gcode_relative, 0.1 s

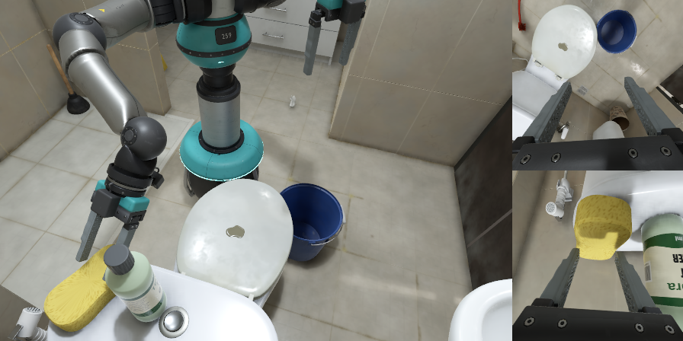R 583 -472 804, 37 -61 -70, 86 51 0, 54. L 457 57 979, 0 0 -100, 0 100 0, 80. Camera 893 -358 1314, -56 34 -76, 47 88 4

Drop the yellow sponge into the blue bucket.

T1 G91 G1 X0.9 Y-1.4 Z-0.8 A0.0 B0.1 C-1.7 S79.7
